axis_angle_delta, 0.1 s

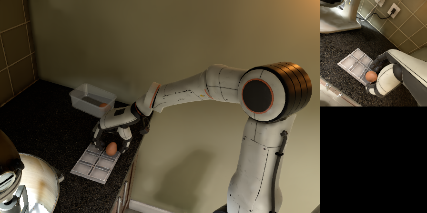R 496 -261 948, 0 0 -100, 100 10 0, 59, tips 21 27 177, 34 107 178, 9 107 178, -14 57 94, -31 56 85. Camera 282 359 1651, 8 -81 -59, -96 -23 17

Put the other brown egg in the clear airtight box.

position: 0.0 0.1 -0.4; rotation: -0.43 -0.79 -0.44 0.1; gripper: 5.8; thumb: 0.0 0.0 0.0; index: 0.0 -0.1 -0.1; middle: 0.0 0.0 0.0; ring: 0.0 0.0 -0.1; little: 0.1 0.0 -0.1
